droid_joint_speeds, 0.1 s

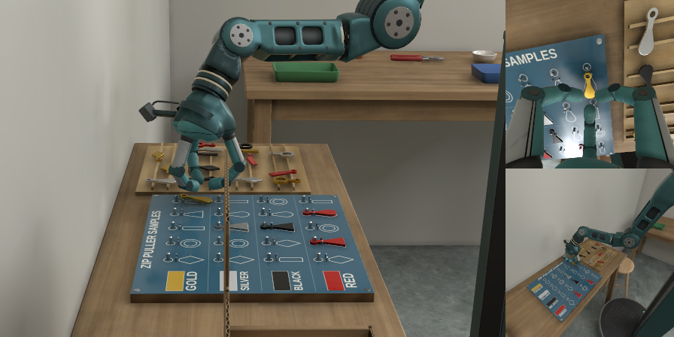R joints -15 12 79 26 -58 137, 491 149 838, 4 0 -100, -64 -77 -2, 19, tips 0 -19 137, 15 9 137, -16 9 136. Torso joints 787. Base. Camera 461 1393 1302, -4 -94 -33, -100 4 2

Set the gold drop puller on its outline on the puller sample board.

[-0.13, -0.24, 0.22, -0.26, 0.45, 0.32, 0.84, 0.000, 0.000, 0.000, 0.000, 0.000, 0.000, 0.000, 0.000, 0.000, 0.000, 0.000, 0.000, 0.00]
